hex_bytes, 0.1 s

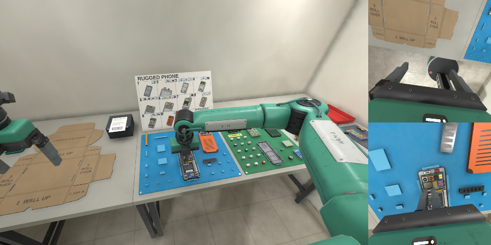R 3 525 400, 0 100 1, 98 -1 19, 9. L -389 312 221, 0 100 0, 98 0 19, 110. Base. Camera 548, 0 62 78, 100 0 0

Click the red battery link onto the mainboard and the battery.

8008008047FE7FE7E4ED9800800800800800800000800800800
